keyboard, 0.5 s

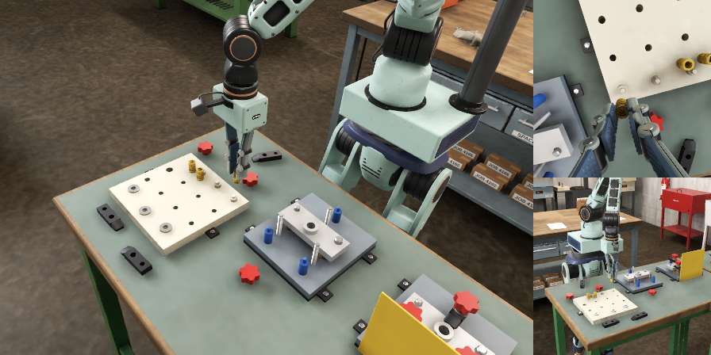R -24 567 699, -1 100 0, -67 -1 75, 16. Base. Camera 1543, 4 65 76, 100 -7 0

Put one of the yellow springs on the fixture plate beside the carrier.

> d65 r37 s70 x16
